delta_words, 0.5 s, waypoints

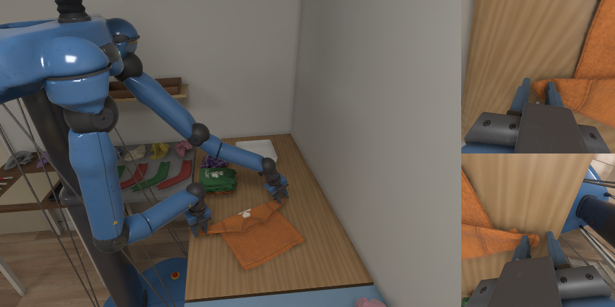R -170 862 784, -5 100 7, -89 -1 -46, 33. L 207 858 970, 37 92 13, -83 39 -39, 31. Camera 895, -2 53 85, 100 5 0

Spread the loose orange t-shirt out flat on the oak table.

R right 1 up 39 away 1 tipnear 4 ccw 8 tipright 3 L up 38 near 1 tipaway 4 cw 7 tipleft 5 open 3
